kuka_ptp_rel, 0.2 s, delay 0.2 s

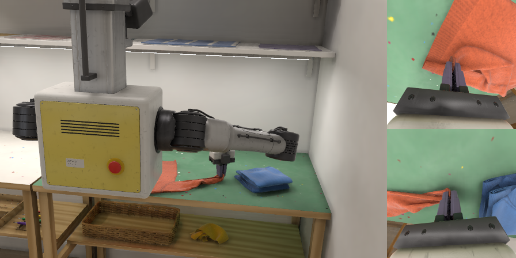R joints 66 53 -80 100 74 -83 19, 514 -304 819, 0 0 -100, 47 -88 0, 3. L joints 77 14 -87 68 80 -83 -14, 617 44 849, 1 -4 -100, -93 -37 1, 4. Torso joints 356. Base. Camera -984 -388 1456, 95 13 -29, 14 -99 3

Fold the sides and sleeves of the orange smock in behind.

R: GRIP(0.0)
L: PTP_REL {A1 -0.82, A2 -0.47, A3 -0.89, A4 -2.50, A5 -0.55, A6 0.78, A7 -8.49}
L: GRIP(5.9)
